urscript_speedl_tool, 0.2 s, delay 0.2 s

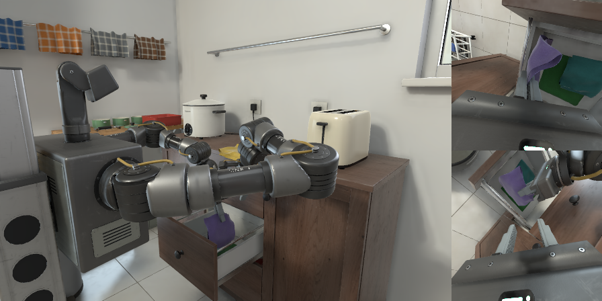R 53 369 923, -14 85 51, -24 -53 82, 44. L -22 514 991, 29 91 -30, -63 42 65, 3. Base. Camera 1080, 0 23 97, 100 1 0

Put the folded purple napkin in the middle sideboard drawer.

speedl(in_tool([0.000, 0.000, 0.000, 0.00, 0.00, 0.00]), a=5) # right
rq_move(152) # right
speedl(in_tool([-0.011, 0.015, 0.127, 0.04, 0.01, 0.00]), a=5) # left
rq_move(252) # left
set_base([0.000, 0.000, 0.00])
